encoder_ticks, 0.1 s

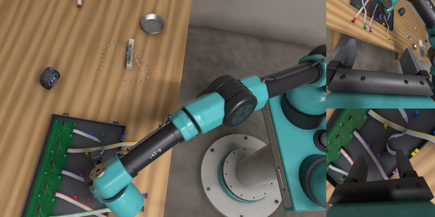R joints -26 77 36 121 -74 94, 803 87 84, 41 -48 -77, -78 -62 -4, 61. L joints 21 0 127 81 33 88, 460 312 271, 77 -47 -44, -21 -83 52, 94. Camera 712 246 1010, -13 -37 -92, -99 8 10
1758,2922,2456,3424,1207,3120,61,2283,2051,3493,2972,2428,3047,94

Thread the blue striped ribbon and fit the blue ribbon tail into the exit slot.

1754,2945,2414,3418,1196,3139,61,2283,2051,3493,2972,2429,3047,94
